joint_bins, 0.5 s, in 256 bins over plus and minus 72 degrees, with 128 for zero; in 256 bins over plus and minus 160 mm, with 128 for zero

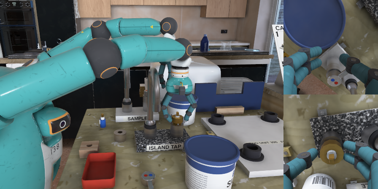R joints 123 19 -110 42 -46 86 46, 562 10 1088, 1 0 -100, -100 10 -1, 43, tips 0 -31 146, 12 29 146, -12 29 147. L joints 126 49 -112 58 -51 90 -109, 564 210 1158, 0 0 -100, -72 -69 0, 29, tips 0 23 146, 12 -23 147, -12 -23 147. Torso joints 485. Base. Camera 357 -698 1395, 10 95 -30, 99 -11 0

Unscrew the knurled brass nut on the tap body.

131 127 119 128 137 126 214 67 128 132 128 128 124 128 128 124 128 128 128 128 128 128 128 128 60 128 128 128 128 128 128 128 128 128 128 128 128 128
